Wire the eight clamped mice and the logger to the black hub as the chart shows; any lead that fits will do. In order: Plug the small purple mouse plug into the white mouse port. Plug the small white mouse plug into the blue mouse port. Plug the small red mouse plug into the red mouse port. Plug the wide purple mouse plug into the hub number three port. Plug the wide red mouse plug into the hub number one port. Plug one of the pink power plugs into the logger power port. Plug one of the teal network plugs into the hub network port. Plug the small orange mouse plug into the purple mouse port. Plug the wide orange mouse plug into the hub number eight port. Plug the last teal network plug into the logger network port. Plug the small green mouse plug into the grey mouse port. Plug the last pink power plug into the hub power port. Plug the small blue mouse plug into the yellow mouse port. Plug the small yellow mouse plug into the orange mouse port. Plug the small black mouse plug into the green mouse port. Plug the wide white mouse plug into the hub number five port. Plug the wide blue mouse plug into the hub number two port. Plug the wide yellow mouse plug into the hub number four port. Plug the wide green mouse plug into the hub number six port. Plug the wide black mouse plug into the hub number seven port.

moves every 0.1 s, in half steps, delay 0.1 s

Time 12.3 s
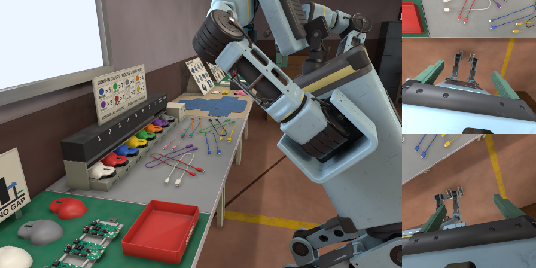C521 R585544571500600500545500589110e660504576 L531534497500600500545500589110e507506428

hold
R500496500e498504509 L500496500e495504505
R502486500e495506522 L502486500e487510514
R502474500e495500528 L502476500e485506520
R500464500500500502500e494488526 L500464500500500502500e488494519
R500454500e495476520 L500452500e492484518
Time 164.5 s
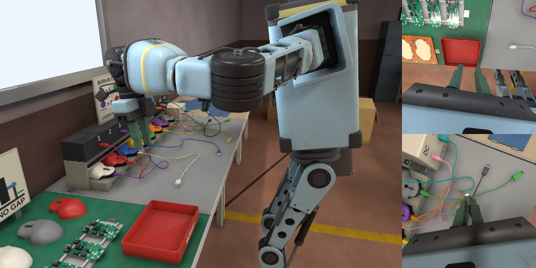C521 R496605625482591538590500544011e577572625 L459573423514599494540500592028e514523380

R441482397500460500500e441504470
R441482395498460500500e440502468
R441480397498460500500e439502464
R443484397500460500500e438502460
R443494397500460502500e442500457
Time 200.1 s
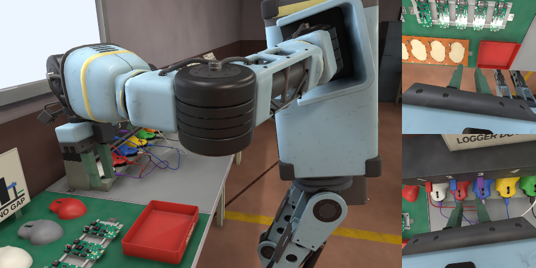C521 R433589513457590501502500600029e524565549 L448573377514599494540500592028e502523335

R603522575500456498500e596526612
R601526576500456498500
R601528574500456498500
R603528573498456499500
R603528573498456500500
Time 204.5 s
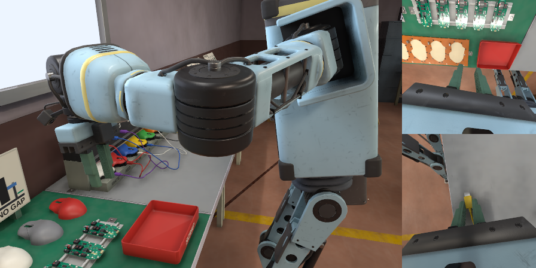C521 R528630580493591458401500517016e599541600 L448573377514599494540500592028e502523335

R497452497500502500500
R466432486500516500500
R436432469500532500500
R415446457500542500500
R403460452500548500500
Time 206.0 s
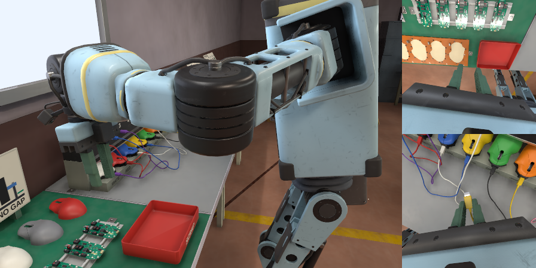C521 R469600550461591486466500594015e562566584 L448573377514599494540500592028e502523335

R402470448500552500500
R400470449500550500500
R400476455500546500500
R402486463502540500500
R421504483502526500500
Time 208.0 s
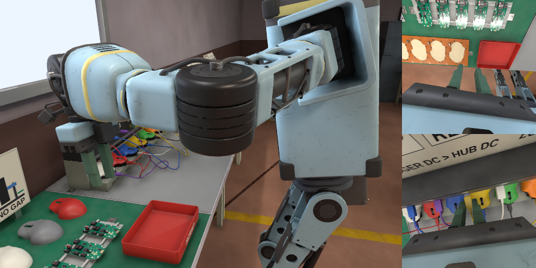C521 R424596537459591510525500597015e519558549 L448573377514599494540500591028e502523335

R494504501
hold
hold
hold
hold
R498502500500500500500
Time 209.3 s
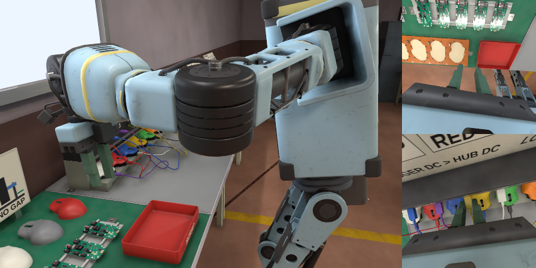C521 R423596537459591511524500597015e519559550 L448573377514599494540500592028e502523335

R500500500500500500514
hold
hold
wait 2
R508486500
R519462503499504502500
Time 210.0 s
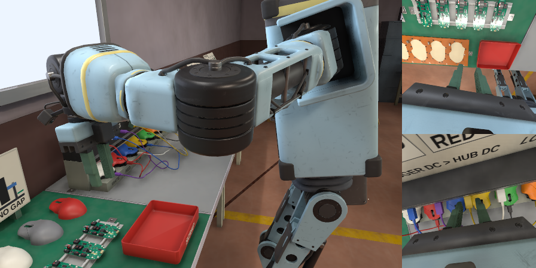C521 R423595537459591511524500597029e519559550 L448573377514599494540500592028e502523335

R542458527499516502500
R567476561500530500500
R582496587500542498500
R584506594500548498500
R582512595500548498500
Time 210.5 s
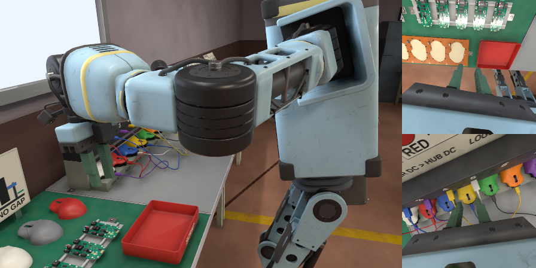C521 R436589548461590518543501590029e528563559 L448573377514599494540500592028e502523335

R582514597500548498500
R582518597500548498500e561516546
R582520595500548498500
R584522594501548498500
R581522593502546500500
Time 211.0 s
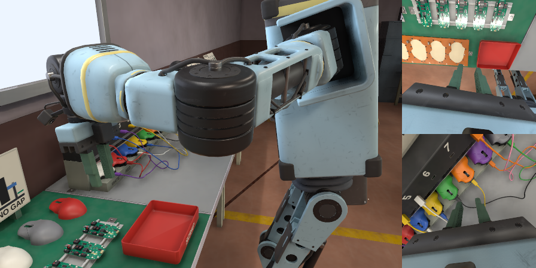C521 R460593575474591533580501560029e547570573 L448573377514599494540500592028e502523335

R581524593500546500500
R581524593500546498500
R581524593500546498500
R581524593500546498500e554496526
R583524593500546498500e551494524
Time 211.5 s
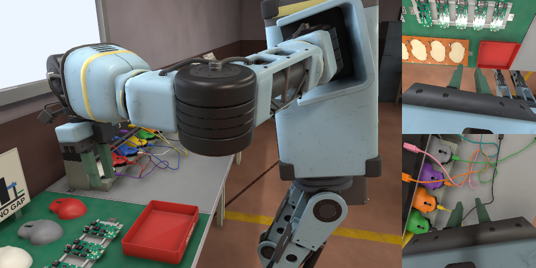C521 R482599600491591540598501522029e563571579 L448573377514599494540500592028e502523335

R581524591502546500500e546494519
R580526589502546500500
R581524591500546500500
R583524593500546498500
R581524593500546498500
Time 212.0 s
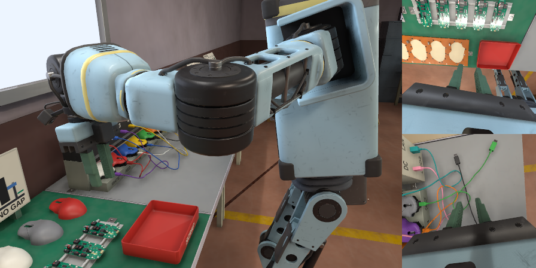C521 R504606624508591540598500479029e574570584 L448573377514599494540500592028e502523335

R581522591500546500500
R581522591502546500500
R580524589502546500500
R578526588500544500500e495476520
R563532569500534500500
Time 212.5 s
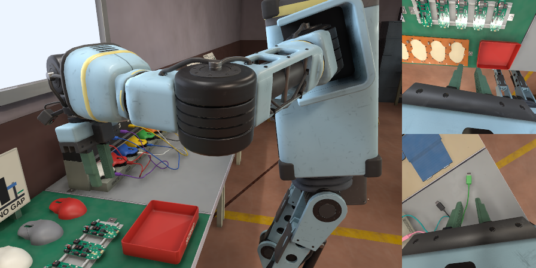C521 R526612649524591532580500440029e576565588 L448573377514599494540500592028e502523335

R537542542502520500500
R515536519502510500500
R503516505
hold
hold
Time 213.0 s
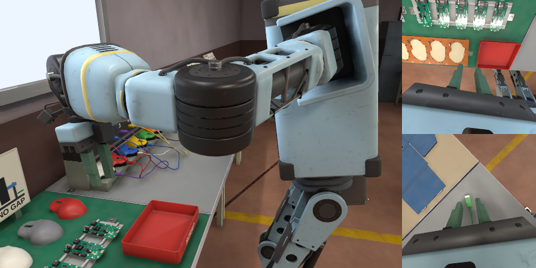C521 R533619657529591529570500429029e573564588 L448573377514599494540500592028e502523335

R500504500
R496520501
R494536501500498498500
R496542501
R497538503
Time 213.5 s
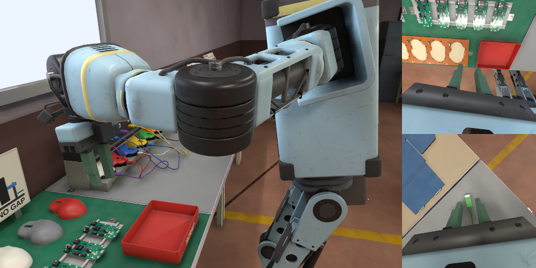C521 R532624657529591529571499429029e570565587 L448573377514599494540500592028e502523335

R498530500
R500522498
R502512500
hold
hold
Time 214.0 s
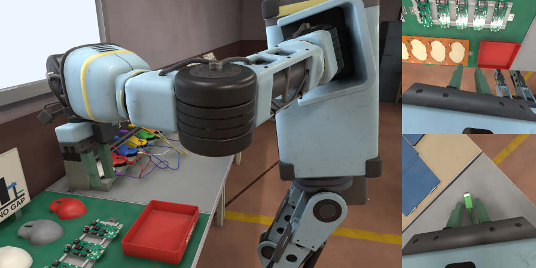C521 R532629658529591529571500429029e568565586 L448573377514599494540500592028e502523335

hold
R502510500500500498471
hold
hold
hold
R505506497
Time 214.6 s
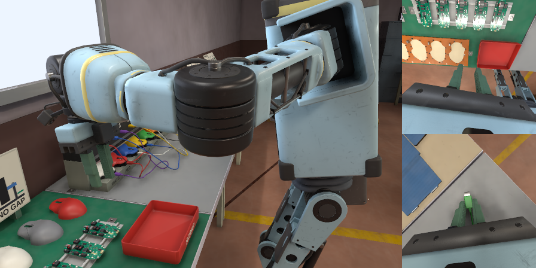C521 R532629658529591530571501429016e568565586 L448573377514599494540500592028e502523335

R505482497
R498452492498496499500
R471428474499482502500
R447432445498464500500
R430448425500450500500e530510497
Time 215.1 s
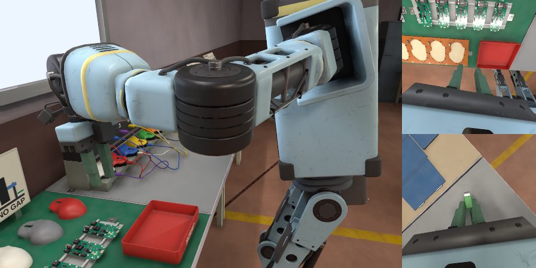C521 R528619654526591532577500436016e574566587 L448573377514599494540500592028e502523335

R421464417500444500500
R416472414498442500500
R414472412498442500500
R414472414500442500500
R416472414500440500500
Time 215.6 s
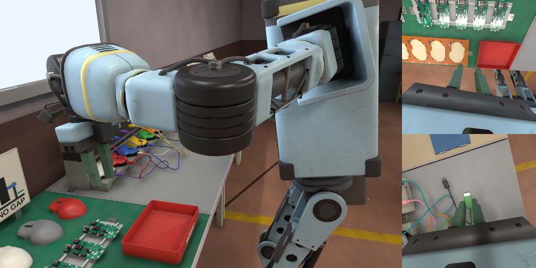C521 R507609632507591541599500483016e575569585 L448573377514599494540500592028e502523335

R416472412498440500500
R416470414498442500500
R414472412498442500500
R414472414498442500500e460494496
R416472414498442500500
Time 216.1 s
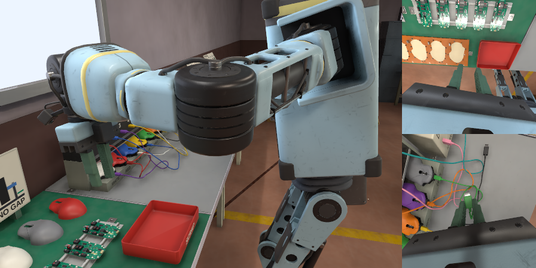C521 R484601608485591539593500537016e567569583 L448573377514599494540500592028e502523335

R416470414500442502500
R416472412500442502500
R416472412498440500500
R418472413498440500500
R417472416499442502500
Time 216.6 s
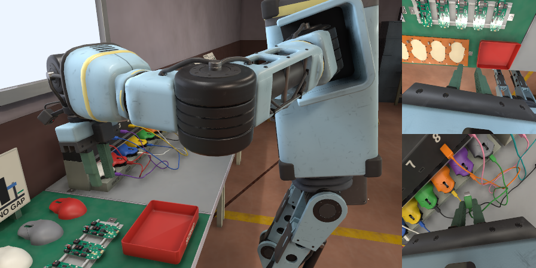C521 R462594585467591525560500580016e552567579 L448573377514599494540500592028e502523335

R414482421500446502500
R415492431500450500500
R426508461500468500500
R443520494
R469518508
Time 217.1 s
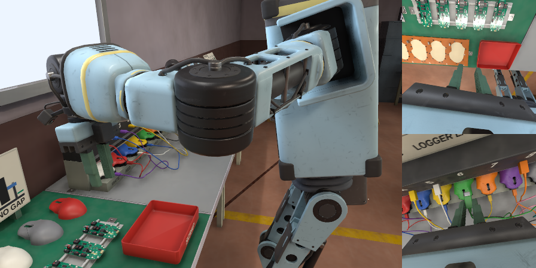C521 R441592569460591510524500597016e536562571 L448573377514599494540500592028e502523335

hold
hold
hold
hold
hold
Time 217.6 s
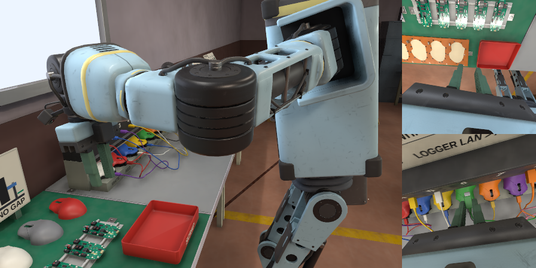C521 R438593570459591510524500597016e535562570 L448573377514599494540500592028e502523335

R492508502
R482514502
R480512503
R480504503
R484502504
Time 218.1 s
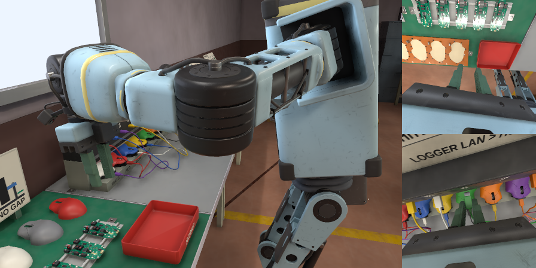C521 R434595571459591510524500597016e532561568 L448573377514599494540500592028e502523335

R486506503
R479504505
R473502507
R479502505
R494502501
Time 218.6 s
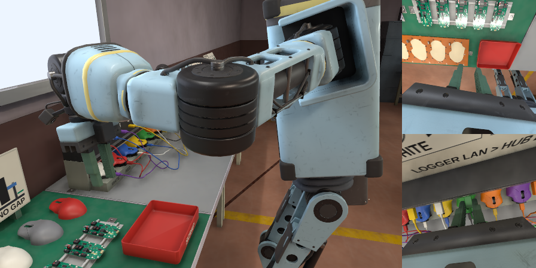C521 R432595572461591510524500597015e529558566 L448573377514599494540500591028e502523335

hold
hold
hold
hold
R498502500500500500500
hold
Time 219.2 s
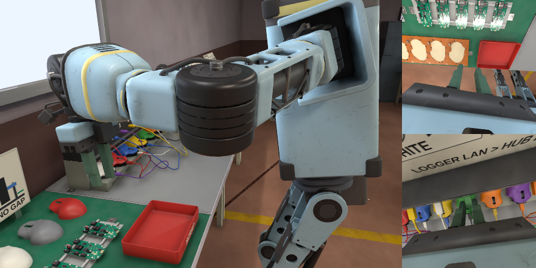C521 R432595572460591510524500597015e529559566 L448573377514599494540500592028e502523335

hold
hold
R500500500
hold
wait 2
R500500500500500500514
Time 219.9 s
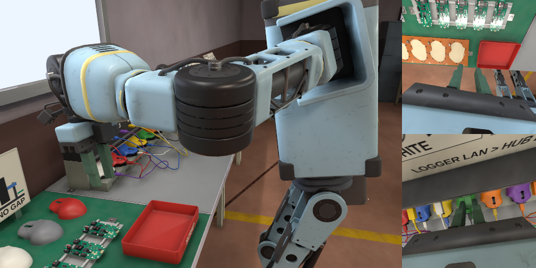C521 R432595572460591510524500597015e530559567 L448573377514599494540500592028e502523335

hold
hold
hold
hold
R506486500
R515462502499502502500
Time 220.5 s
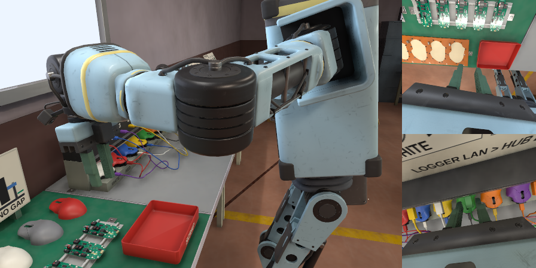C521 R432595572460591510524500597029e530559567 L448573377514599494540500592028e502523335

R535458526499514502500
R560476559500530500500
R572496583500542498500
R573506593500546500500
R571510595500546500500
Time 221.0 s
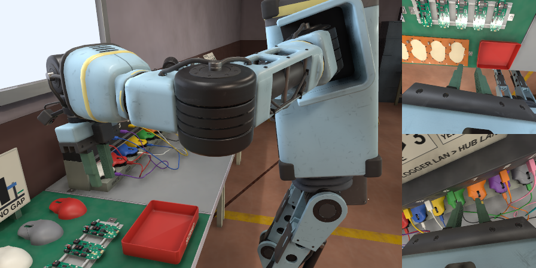C521 R443589582462591517542500591029e538561574 L448573377514599494540500592028e502523335

R571512595500546498500
R571512595500546498500
R571512595502546500500
R571512594502546500500
R571516594500546498500e537492526
